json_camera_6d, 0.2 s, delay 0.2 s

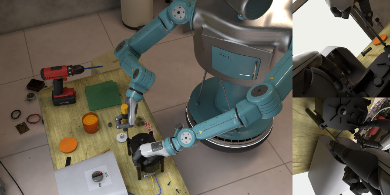R -137 107 1361, -89 44 8, 44 90 -5, 0, tips 77 84 83, 23 38 64, 4 34 62. L -15 242 1373, -33 65 68, 93 12 34, 13, tips 15 -33 124, 21 -61 125, 5 -61 125. Camera 1314, -3 -66 -75
{"right": {"position": [-0.137, 0.107, 1.361], "rotation": [0.098, 0.011, 0.995, 0.439, 0.897, -0.053], "gripper": 0.000, "thumb": [0.077, 0.084, 0.083], "index": [0.023, 0.038, 0.064], "middle": [0.004, 0.034, 0.062]}, "left": {"position": [-0.015, 0.242, 1.373], "rotation": [-0.139, -0.748, 0.649, 0.934, 0.118, 0.336], "gripper": 0.013, "thumb": [0.015, -0.033, 0.124], "index": [0.021, -0.061, 0.125], "middle": [0.005, -0.061, 0.125]}}

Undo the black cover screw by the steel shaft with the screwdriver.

{"right": {"position": [-0.108, 0.134, 1.341], "rotation": [-0.333, 0.090, 0.939, 0.789, 0.572, 0.225], "gripper": 0.000, "thumb": [0.064, 0.095, 0.079], "index": [0.023, 0.042, 0.057], "middle": [0.005, 0.037, 0.056]}, "left": {"position": [-0.014, 0.246, 1.376], "rotation": [-0.138, -0.747, 0.650, 0.935, 0.117, 0.334], "gripper": 0.020, "thumb": [0.014, -0.026, 0.126], "index": [0.021, -0.060, 0.125], "middle": [0.005, -0.061, 0.126]}}
